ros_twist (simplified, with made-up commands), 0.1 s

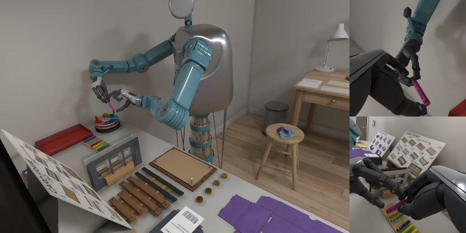R 505 82 1057, -40 33 -85, 28 93 23, 3, tips 15 37 124, 24 56 126, 7 55 125. L 469 100 1042, 87 -15 -47, -40 34 -85, 48, tips 15 -3 124, 15 -88 126, 7 -45 62. Base. Camera 234 1212 1496, -6 -89 -46, -99 11 -8

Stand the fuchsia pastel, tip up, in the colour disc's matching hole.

right_twist: {linear: {x: 0.075, y: -0.080, z: -0.045}, angular: {x: -0.15, y: -0.36, z: -0.73}}
right_gripper: {position: 0.000}
right_thumb: {thumb_x: 0.000, thumb_y: 0.000, thumb_z: 0.000}
right_index: {index_x: 0.000, index_y: 0.000, index_z: 0.000}
right_middle: {middle_x: 0.000, middle_y: 0.000, middle_z: 0.000}
left_twist: {linear: {x: 0.009, y: 0.065, z: -0.058}, angular: {x: -0.11, y: 0.51, z: 0.62}}
left_gripper: {position: 0.053}
left_thumb: {thumb_x: -0.003, thumb_y: 0.029, thumb_z: 0.000}
left_index: {index_x: 0.000, index_y: -0.033, index_z: 0.000}
left_middle: {middle_x: 0.000, middle_y: 0.010, middle_z: 0.041}
cmd_vel: {linear: {x: 0.000, y: 0.000}, angular: {z: 0.00}}
